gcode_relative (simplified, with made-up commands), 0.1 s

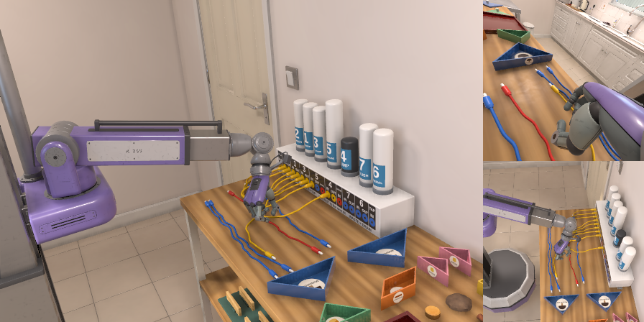R 555 -267 61, 23 -19 -95, -87 -47 -12, 7, tips 18 30 104, 18 66 105, 6 36 87, -8 32 78, -18 32 70. Base. Camera -7 -1365 767, 38 85 -38, 89 -44 -11

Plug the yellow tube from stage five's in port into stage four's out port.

G91 G1 X-13.3 Y-12.6 Z-5.7 A-0.1 B0.1 C-4.5 S6.7
